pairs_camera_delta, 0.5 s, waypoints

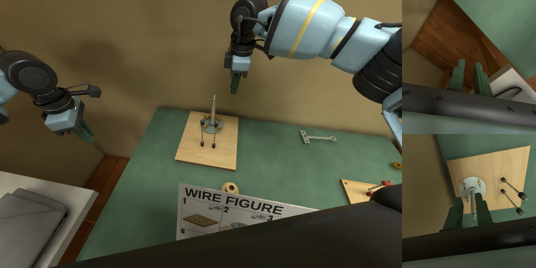R 116 -163 529, -1 61 79, -12 78 -61, 22. L -348 7 464, 0 63 78, 34 73 -59, 17. Base. Head -10 52. Camera 531, 0 -62 -79

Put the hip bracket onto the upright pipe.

R: position x=+187 y=+41 z=+10 rotation rx=-0.3 ry=-0.7 rz=-0.8 grip=+3 | L: rotation rx=-0.1 ry=+0.0 rz=+0.0
